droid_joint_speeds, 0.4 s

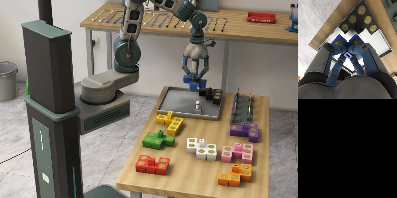R joints -3 37 3 122 1 55 109, 477 -163 915, -1 -1 -100, -81 -59 1, 16, tips 0 -15 157, 15 0 157, 0 20 157, -14 0 157. Torso joints 538. Base. Camera -1010 -1463 1740, 61 66 -43, 73 -68 1

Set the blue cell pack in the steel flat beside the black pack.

[-0.04, -0.02, 0.04, -0.04, 0.02, 0.01, 0.09, 0.99, 0.000, 0.000, 0.000, 0.000, 0.000, 0.000, 0.000, 0.000, 0.000, 0.000, 0.000, 0.000, 0.000, 0.000, 0.000, 0.000]
